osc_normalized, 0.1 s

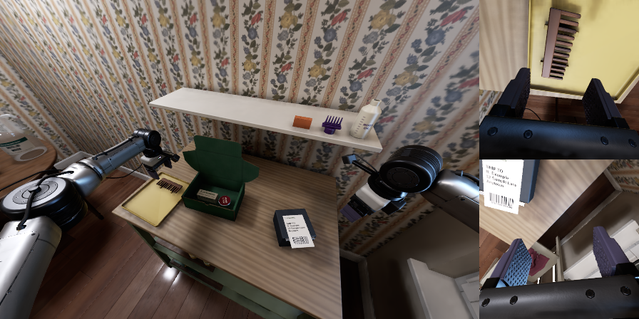R 570 -234 245, 14 4 -99, 71 -70 8, 80. L 652 498 120, 0 -1 -100, -98 17 0, 68. Base. Camera 242 22 633, 73 19 -65, 26 -97 0

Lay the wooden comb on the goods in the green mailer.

[0.000, 0.018, 0.003, 0.003, 0.003, 0.010, -0.70, 0.008, 0.011, -0.002, 0.000, 0.000, 0.000, -0.45, 0.000, 0.000, 0.000]
